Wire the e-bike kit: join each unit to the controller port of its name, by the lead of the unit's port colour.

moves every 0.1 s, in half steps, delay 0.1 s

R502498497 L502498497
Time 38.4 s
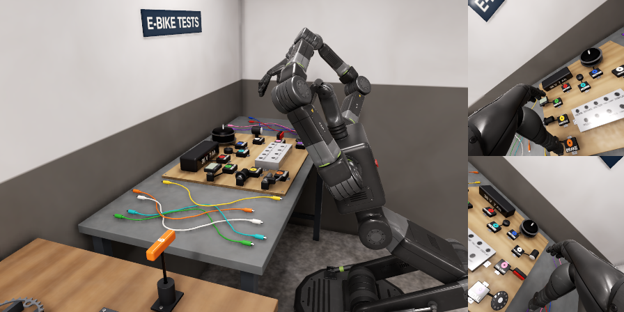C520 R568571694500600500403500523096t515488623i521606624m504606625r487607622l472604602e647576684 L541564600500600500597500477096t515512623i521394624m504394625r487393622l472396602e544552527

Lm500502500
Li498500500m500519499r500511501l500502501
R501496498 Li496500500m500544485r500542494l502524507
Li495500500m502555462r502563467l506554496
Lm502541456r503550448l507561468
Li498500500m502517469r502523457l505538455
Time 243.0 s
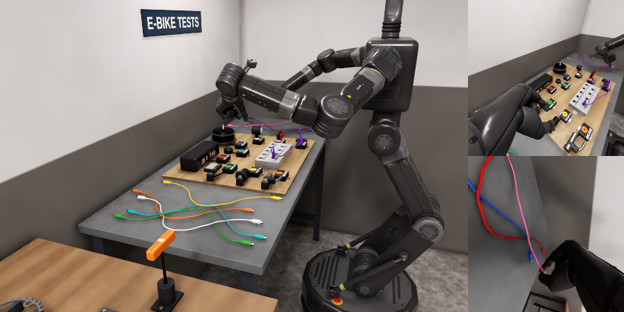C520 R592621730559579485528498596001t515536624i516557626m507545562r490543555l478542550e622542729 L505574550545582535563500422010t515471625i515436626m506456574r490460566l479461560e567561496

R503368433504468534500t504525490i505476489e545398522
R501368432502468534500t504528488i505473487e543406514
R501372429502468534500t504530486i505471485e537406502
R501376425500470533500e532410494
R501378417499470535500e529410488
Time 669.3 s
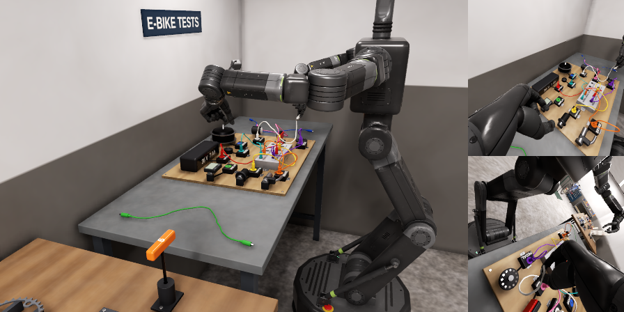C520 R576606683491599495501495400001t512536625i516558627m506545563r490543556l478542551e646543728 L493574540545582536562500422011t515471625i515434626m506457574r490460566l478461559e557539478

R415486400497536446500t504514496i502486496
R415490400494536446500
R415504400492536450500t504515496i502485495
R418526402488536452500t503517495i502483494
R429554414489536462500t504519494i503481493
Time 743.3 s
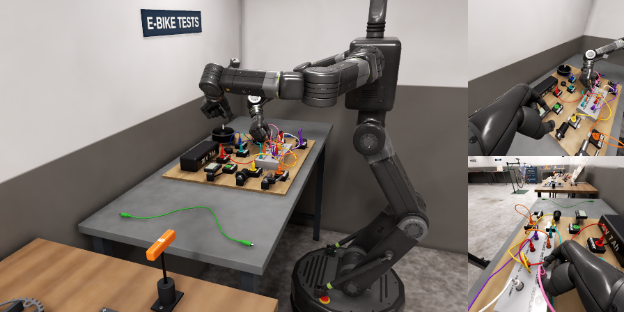C520 R538627645553581474451504413011t514528624i515565626m506544570r490541562l478540556e587561709 L493574553545582536562500422011t515471625i515434626m506457574r490460566l478461559e557539490

R501492503m500500502r500500502
R490472508m500500502r500500502
R480446516499504502500m500500502l501500502
R477418528501512506500m500500502r500499501
R487404542506524509500m500500502r500499501e530432557
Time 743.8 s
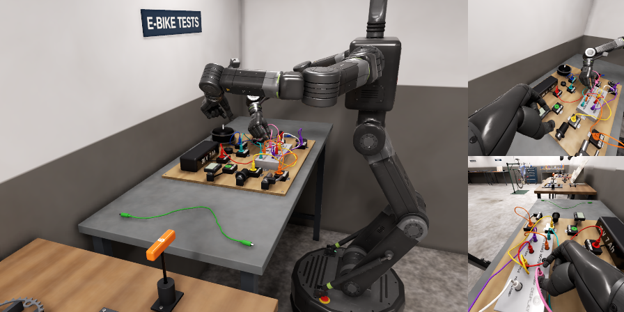C520 R535621647552581473450504414011t515528624i515565626m506544573r490541565l479540559e588557712 L492574553545582536562500422011t515471625i515434626m506457574r490460566l478461559e557539490

R506402561510540514500l500499501
R531414574512552515500
R550436589515560517500
R558458594516560515500
R566476597517558514500e634438565
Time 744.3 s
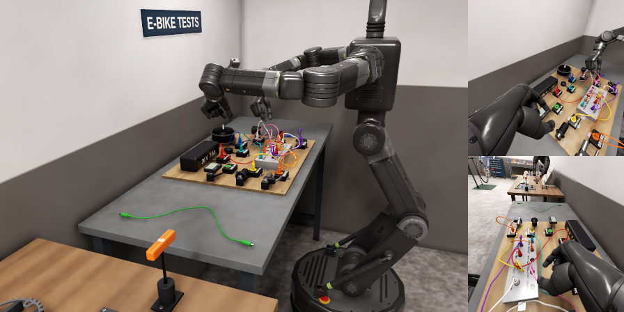C520 R540601666527590466418504443011t515528624i515565626m507544574r490540566l478539560e612539733 L493574553545582536562500422011t515471625i515434626m506457574r490460566l478461559e557539490

R569486599518558512500e633444548 Le500498500
R573494601521558509500e636458536
R573500604522560507500e631478522
R573502601523560505500
R568504601524560504500
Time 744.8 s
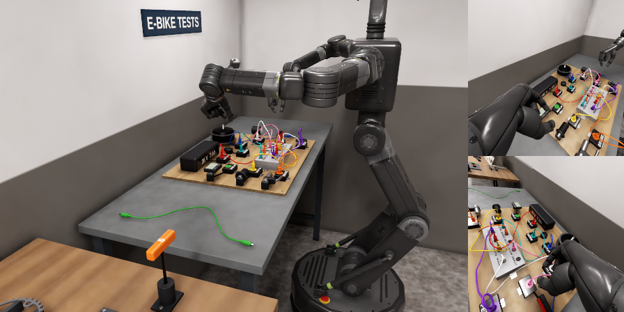C520 R554600688506596473401502485011t515528624i515565626m507544574r490540566l478539560e644530741 L493574553545582536562500422011t515471625i515434626m506457574r490460566l478461559e557538490

R561518594524558499500
R554530587524560496500
R544546576525560495500
R534560565523560494500
R525578554523560491500
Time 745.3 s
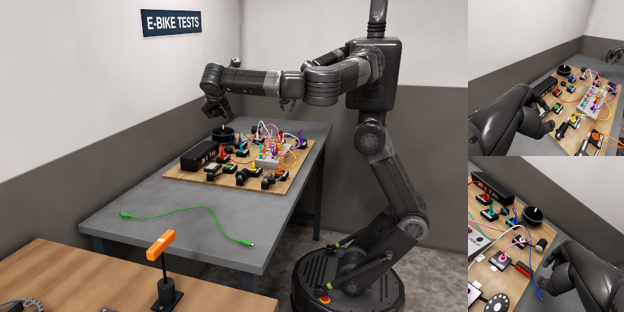C520 R567607709498600491406501534011t515528624i515565626m507544574r490540566l478539560e658535741 L493574553545582536562500422011t515471625i515434626m506457574r490460566l478461559e557538490

R517588544522560488500
R508592531520554487500e396522502
R502588523518548488500
R500572514513536491500
R502552508509524494500
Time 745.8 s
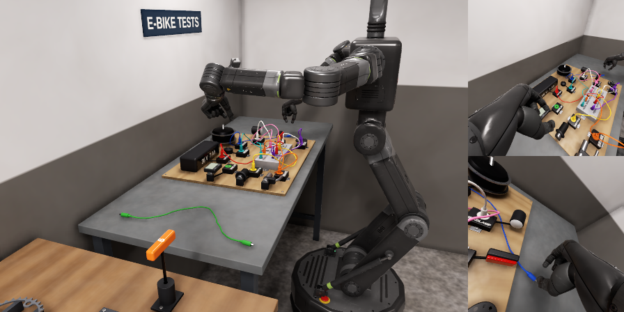C520 R570627718506600506430500571011t515528624i515565626m507544574r490540566l478539560e638541741 L493574553545582536562500422011t515471625i515434626m506457574r490460566l478461559e557539490

R501524506505512496500
hold
hold
hold
hold
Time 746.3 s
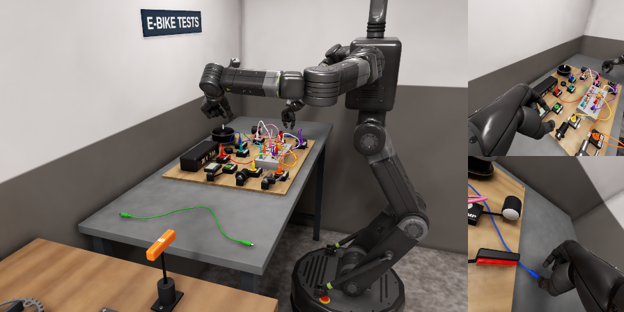C520 R570632719509599508435499576011t515528624i515565626m507544574r490540566l478539560e634543740 L493574553545582536562500422011t515471625i515434626m506457574r490460566l478461559e557538490

hold
R500500500
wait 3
R501518498
R501538498502500501500
R500552500503498499500
R500550500503498499500e470520490
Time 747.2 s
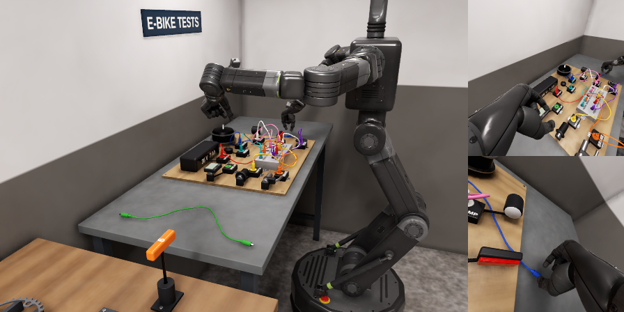C520 R570637718509599509435499576011t515528624i515565626m507544574r490540566l478539560e631546739 L493574553545582536562500422011t515471625i515434626m506457574r490460566l478461559e557539490

R502540501e478514493
R502526501502500501500
hold
R503504499
Rt501501500
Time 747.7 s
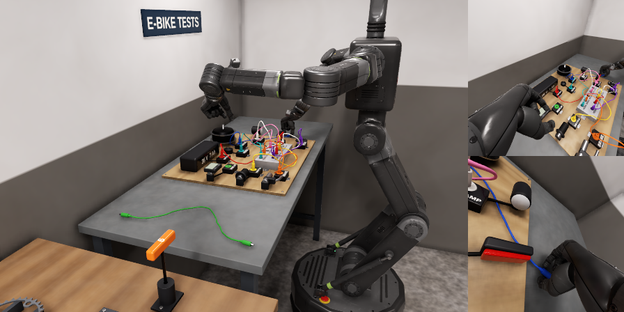C520 R570643718509599510435498576011t514529624i515565626m507544574r490540566l478539560e628548738 L493574553545582536562500422011t515471625i515434626m506457574r490460566l478461559e557538490

Ri500500499
hold
R502498501
R502490501t502500501
R501484503
hold
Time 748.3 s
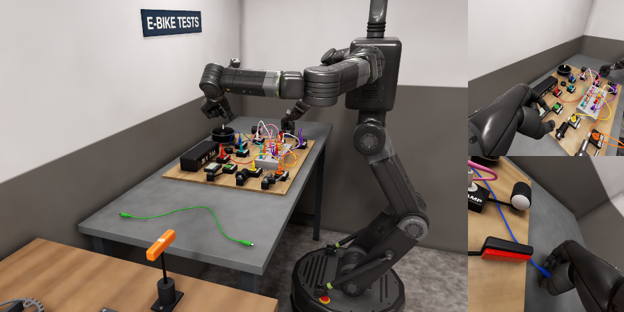C520 R570642718509599510435498576010t516529625i515564625m507544574r490540566l478539560e629548738 L493574553545582536562500422011t515471625i515434626m506457574r490460566l478461559e557538490

Rt499500500
hold
hold
R502484501
R507470504
R525476521
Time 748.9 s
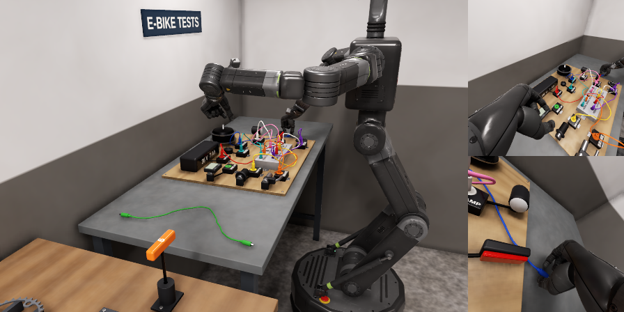C520 R570639719509599510435498576010t515529625i515564625m507544574r490540566l478539560e630547739 L493574553545582536562500422011t515471625i515434626m506457574r490460566l478461559e557538490

R544494538500498500500e567498510
R541516536
R523526520
R503526502
R494518494
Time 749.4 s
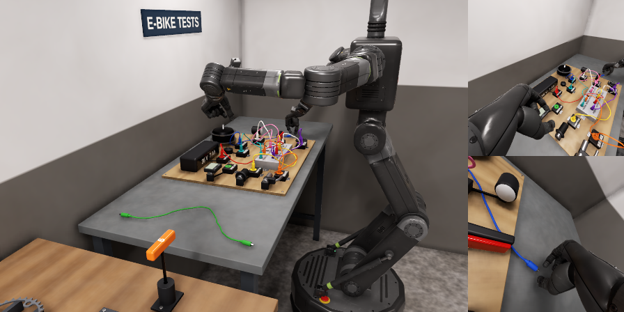C520 R577642724509599510434498575010t515529625i515564625m507544574r490540566l478539560e639548740 L493573553545582536562500422011t515471625i515434626m506457574r490460566l478461559e557538490

R484508487
R482502484
R480500483
R483498482
R482498484
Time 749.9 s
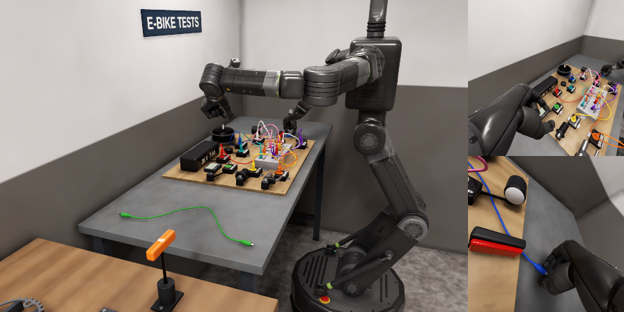C520 R572643720509599511434498575010t515529625i515564625m507544574r490540566l478539560e633550739 L493574553545582536562500422011t515471625i515434626m506457574r490460566l478461559e557538490

R484500485
R488502490
R494504494
hold
Rt503499500
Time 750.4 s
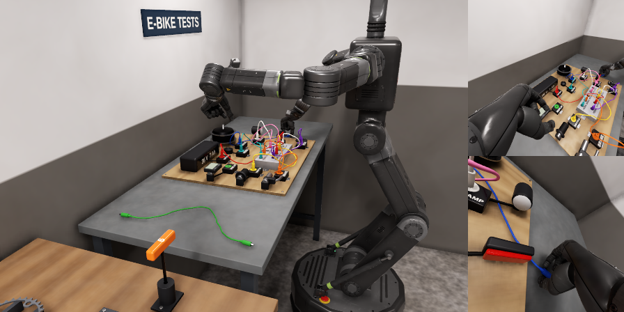C520 R570643718509599511434498575010t513530624i515564625m507544574r490540566l478539560e630551738 L493574553545582536562500422011t515471625i515434626m506457574r490460566l478461559e557538490

hold
Rt504499500
hold
Rt505499500
hold
Rt502504501i500497501
hold
Rt500504500i500496500
Rt501507500i501493500
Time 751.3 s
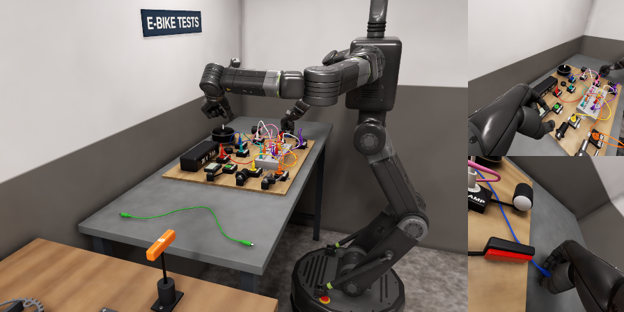C520 R570643718509599510434498575007t514531625i515562626m507544574r490540566l478539560e630551738 L493574552545582536562500422011t515471625i515434626m506457574r490460566l478461559e557538490

hold
Rt501507500i501494500
R501504506t501505499i500497499
Rt502515495i502486495m500500498r500500499l500501499
Rt504526489i505476489m500500497r500500497l501500497
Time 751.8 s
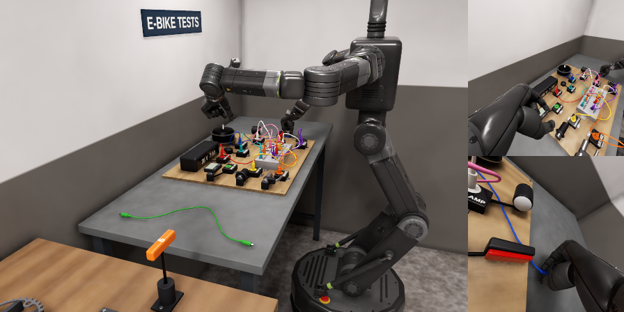C520 R569643718509599510434498575002t514534625i516557626m506544574r490540566l478539560e630551738 L493574552545582536562500422011t515471625i515434626m506457574r490460566l478461559e557538490

Rt505534484i506469484m500500497l501500497
Rm500500497r500500497l501501497
Rm500500497r500500497l501501497
Rt505522489i505478487m500500497r500500497
Rt507521490m500500497r500500497l500500498
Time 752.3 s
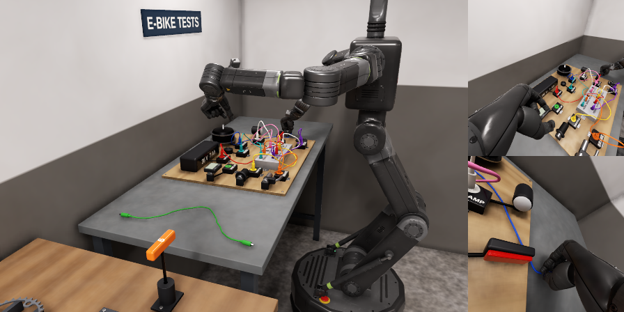C520 R569643718509599511434498575000t510545621i518548623m507544569r490540561l479540555e630551738 L493574553545582536562500422011t515471625i515434626m506457574r490460566l478461559e557538490

Rt505495502i499503501m500500505r500500505l500499505
R503500502t506500501i500499500m500500505r500500505l500499504
Rt506502500i500497499m500500502r499501503l500500502
Ri501495498m500500498r499501498l500501498
Rt505503500i501497499
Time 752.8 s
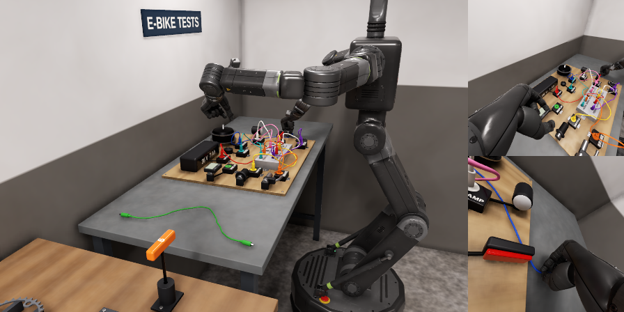C520 R570644718509599511434498575000t511542622i517551624m507544571r490541564l479540557e630551738 L493574553545582536562500422011t515471625i515434626m506457574r490460566l478461559e557538490

hold
Ri500497499m500500499
Rr500500499
hold
Rt504499500i500500499m500500501r500500501
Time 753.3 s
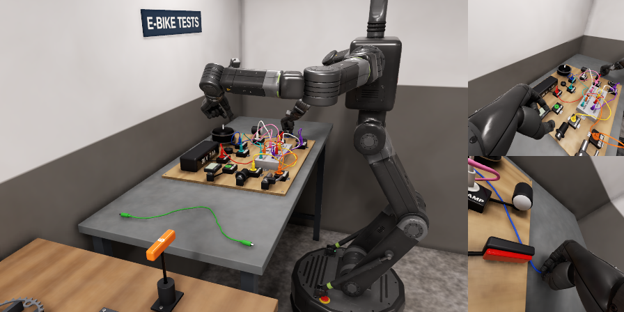C520 R570644718509599511434498575000t511542623i517551624m507544570r490541562l479540556e630551738 L493574553545582536562500422011t515471625i515434626m506457574r490460566l478461559e557538490

Rt504492501i499508500m500500503r500500502l500500502
Rt504488502i498513501m500500504r500499503
Rt502489501m500500502r500500502
Rt501490501i499507501m500500502r500500502l500500501
Rt501492501
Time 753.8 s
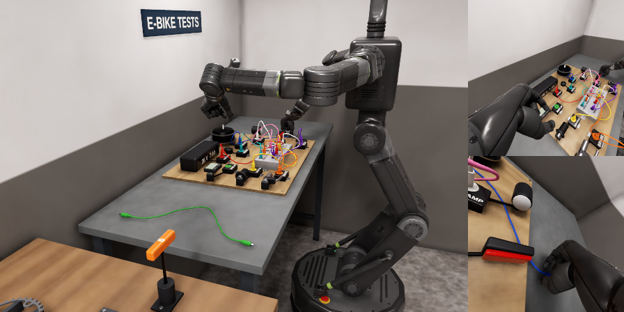C520 R570644718509599511434498575007t514531624i515563625m507544573r490540565l478540558e630551738 L493574553545582536562500422011t515471625i515434626m506457574r490460566l478461559e557538490

Rt502493501
R502498501r500500501l501499501
R503488502501500498500
R505476503504496498500
R508466510509488489500t499501500
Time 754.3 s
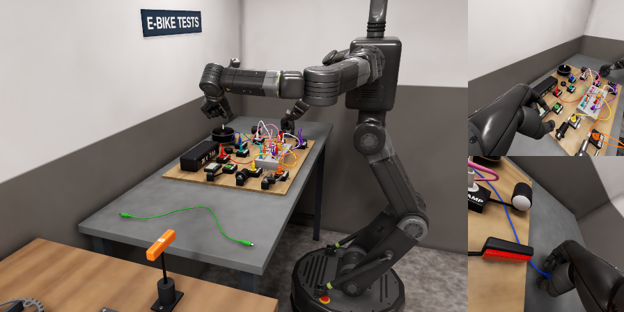C520 R570642718510599512434498575014t516525625i515564625m507544574r490540566l479539559e631550738 L493574553545582536562500422011t515471625i515434626m506457574r490460566l478461559e557538490

R514464516515478484500t499503500
R518468521520474477500t499504500e501472506
R520474520521472478500e498474503
R517480518519476481500e502482504
R515484514516482486500e512498503
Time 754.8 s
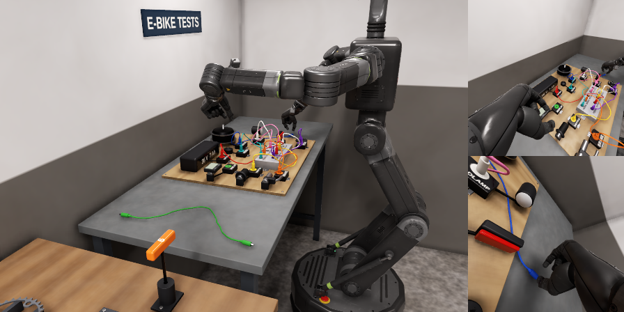C520 R574634723521593529420499560010t515529625i515564625m507544574r490540566l479539559e632544739 L493574553545582536562500422011t515471625i515434626m506457574r490460566l478461559e557538490

R509490508510490492500e511504502
Re504504500
R501498503
hold
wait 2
R499516494504508498500
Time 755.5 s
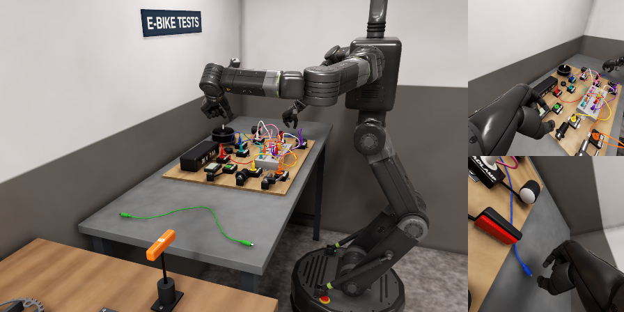C520 R575633725523591534417500556010t515529625i515564625m507544574r490540566l479539559e633545740 L493574553545582536562500422011t515471625i515434626m506457574r490460566l478461559e557538490

R496534488510516495500
R492546483513520494500
R492544483513520494500e429538471
R495534490508514495500
R500522496
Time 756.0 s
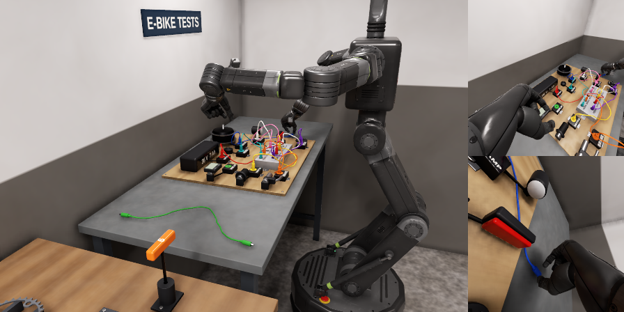C520 R574642722531587538425498566010t515529625i515564625m507544574r490540566l479539559e619553734 L493574553545582536562500422011t515471625i515434626m506457574r490460566l478461559e557538490

R504512500
hold
hold
Rt501499500
hold
